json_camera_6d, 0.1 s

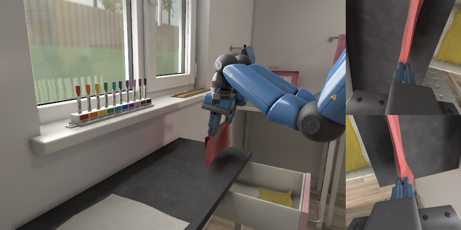R 225 20 980, -15 94 30, -86 -27 44, 4. L 137 55 830, -15 94 30, 86 27 -43, 2. Base. Camera 1163, 0 -97 -23
{"right": {"position": [0.225, 0.020, 0.980], "rotation": [-0.495, 0.191, -0.848, -0.856, -0.271, 0.439], "gripper": 0.004}, "left": {"position": [0.137, 0.055, 0.830], "rotation": [0.493, -0.198, 0.847, 0.858, 0.275, -0.435], "gripper": 0.002}, "base": [0.000, 0.000, 0.000]}

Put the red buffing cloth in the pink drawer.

{"right": {"position": [0.243, 0.018, 0.967], "rotation": [-0.465, 0.197, -0.863, -0.868, -0.294, 0.400], "gripper": 0.002}, "left": {"position": [0.158, 0.053, 0.814], "rotation": [0.462, -0.197, 0.865, 0.869, 0.293, -0.398], "gripper": 0.000}, "base": [0.000, 0.000, 0.000]}
